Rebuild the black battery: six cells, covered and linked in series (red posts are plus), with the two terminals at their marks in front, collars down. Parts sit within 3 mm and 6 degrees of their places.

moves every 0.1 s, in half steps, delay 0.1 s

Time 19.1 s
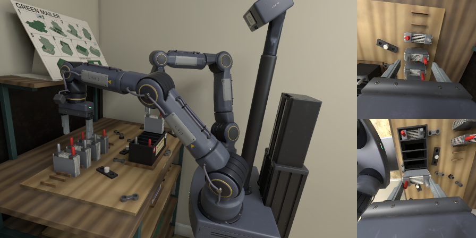C516 R482560476500600500402500522069e555499507 L416577431500600500402500522085e489522402

R504516499
R502510500
hold
hold
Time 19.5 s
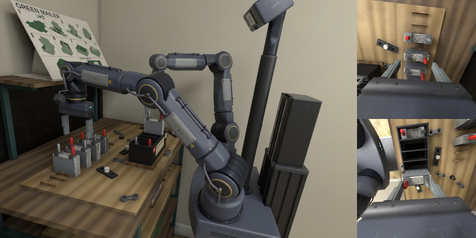C516 R483563476500600500402500522069e554499507 L416577431500600500402500522085e490522402

hold
R502518500
R502542500
R502562502
R502568500
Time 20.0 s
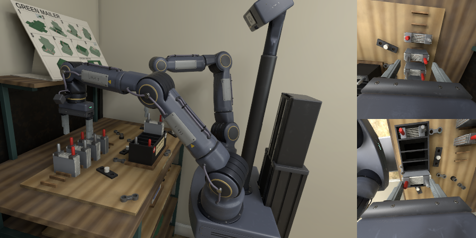C516 R482566475500600500402500522069e554499507 L416577431500600500402500522085e490522402

R504560499
R504546499
R502526500
R502516500500500500510
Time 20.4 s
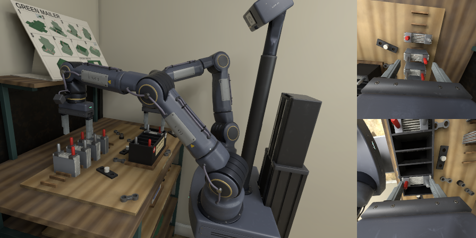C516 R482581476500600500402500522069e551500507 L416577431500600500402500522085e490522402

R502504500500500500508
hold
hold
hold
